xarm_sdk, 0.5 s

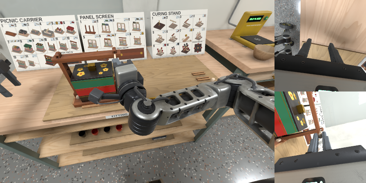R 447 -4 238, 98 22 0, 0 -1 100, 13. L 518 411 134, 0 0 -100, 100 0 0, 52. Base. Head -10 46. Camera 119 -14 446, 68 -12 -72, -17 -98 0
right.set_servo_cartesian([447.1, -3.6, 237.9, 90.0, -0.3, 102.7])
right.set_gripper_position(100)
left.set_servo_cartesian([518.5, 410.5, 133.5, 180.0, 0.2, 90.0])
left.set_gripper_position(403)
base.move(0.0, 0.0, 0.0)
head.move(-10.0, 46.0)

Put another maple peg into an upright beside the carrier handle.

right.set_servo_cartesian([462.1, -2.6, 238.9, 90.6, 0.0, 102.8])
right.set_gripper_position(0)
left.set_servo_cartesian([518.4, 410.6, 133.5, 180.0, 0.2, 90.0])
base.move(-0.1, 0.1, 0.0)
head.move(-10.1, 46.0)
